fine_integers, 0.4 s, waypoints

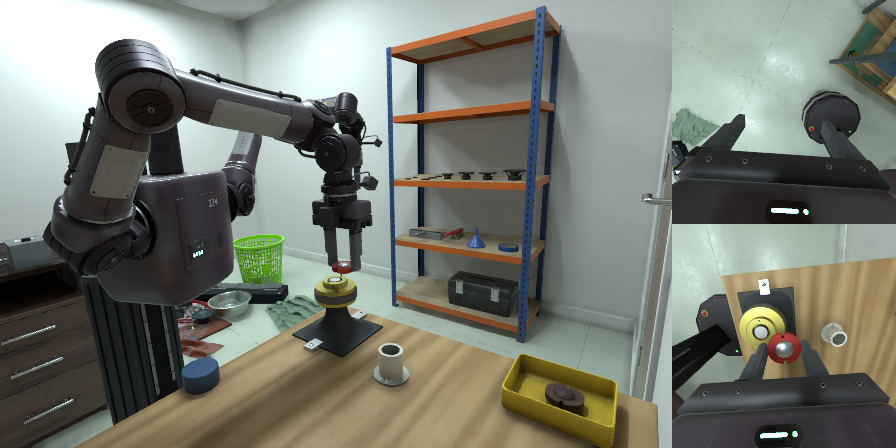R 470 -39 168, 1 0 -100, 90 -43 0, 47. L 373 488 251, 0 0 -100, 0 -100 0, 110. Base. Camera 643 -669 385, -28 94 -21, 96 27 -5
47005,-3946,16786,26512,16810,81,4714,37265,48849,25079,31396,-5,-44,11000,0,0,0

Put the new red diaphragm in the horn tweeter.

44145,-1226,15288,26550,16855,76,4116,37246,48856,25087,31405,-4,-20,11000,-16,-4,-5
